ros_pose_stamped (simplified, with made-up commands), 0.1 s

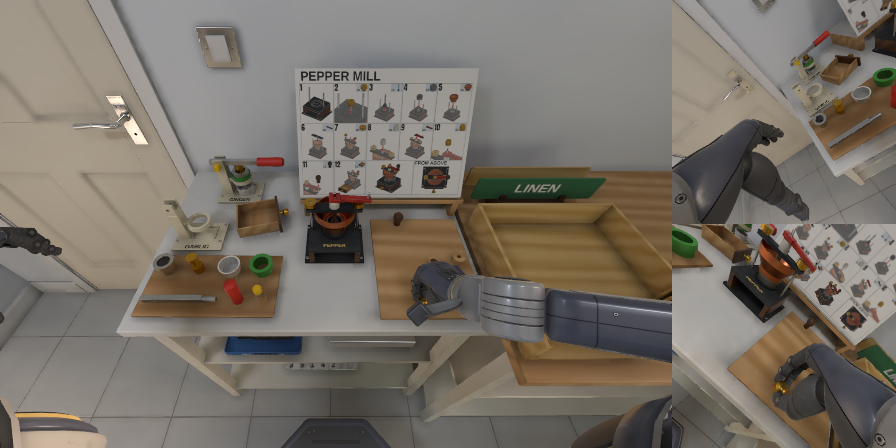R 368 -176 46, 0 1 -100, 98 18 0, 11, tips 15 33 124, 24 59 126, 6 59 125, -10 40 60, -21 40 54. L 327 478 197, 0 0 -100, -100 0 0, 96, tips 15 12 123, 21 -106 124, 4 -106 125, -13 -107 122, -28 -104 102. Base. Head 0 49. Camera 110 0 579, 66 0 -75, 0 -100 0
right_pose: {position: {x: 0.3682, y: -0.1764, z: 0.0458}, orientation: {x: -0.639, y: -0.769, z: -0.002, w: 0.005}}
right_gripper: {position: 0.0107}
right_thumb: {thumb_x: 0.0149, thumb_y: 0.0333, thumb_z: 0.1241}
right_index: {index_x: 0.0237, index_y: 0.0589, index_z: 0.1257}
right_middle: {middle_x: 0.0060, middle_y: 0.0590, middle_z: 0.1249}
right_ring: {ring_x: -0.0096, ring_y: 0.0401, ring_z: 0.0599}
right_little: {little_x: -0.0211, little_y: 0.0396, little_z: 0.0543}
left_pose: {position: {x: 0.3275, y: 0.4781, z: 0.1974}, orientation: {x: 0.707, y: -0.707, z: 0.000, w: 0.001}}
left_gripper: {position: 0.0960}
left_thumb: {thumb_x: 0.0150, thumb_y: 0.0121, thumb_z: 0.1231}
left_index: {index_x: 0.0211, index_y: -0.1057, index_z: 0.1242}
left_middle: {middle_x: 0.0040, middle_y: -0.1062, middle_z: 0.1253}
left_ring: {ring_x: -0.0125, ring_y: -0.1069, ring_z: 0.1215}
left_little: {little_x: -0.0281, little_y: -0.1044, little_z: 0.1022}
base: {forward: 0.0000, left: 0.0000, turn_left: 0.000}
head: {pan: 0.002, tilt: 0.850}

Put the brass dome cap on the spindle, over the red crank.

right_pose: {position: {x: 0.3901, y: -0.1581, z: 0.0724}, orientation: {x: -0.640, y: -0.769, z: -0.001, w: 0.005}}
right_gripper: {position: 0.0000}
right_thumb: {thumb_x: 0.0166, thumb_y: 0.0469, thumb_z: 0.1198}
right_index: {index_x: 0.0220, index_y: 0.0503, index_z: 0.1228}
right_middle: {middle_x: 0.0058, middle_y: 0.0525, middle_z: 0.1221}
right_ring: {ring_x: -0.0096, ring_y: 0.0411, ring_z: 0.0569}
right_little: {little_x: -0.0211, little_y: 0.0406, little_z: 0.0523}
left_pose: {position: {x: 0.3278, y: 0.4783, z: 0.1972}, orientation: {x: 0.707, y: -0.707, z: 0.000, w: 0.001}}
head: {pan: 0.005, tilt: 0.849}
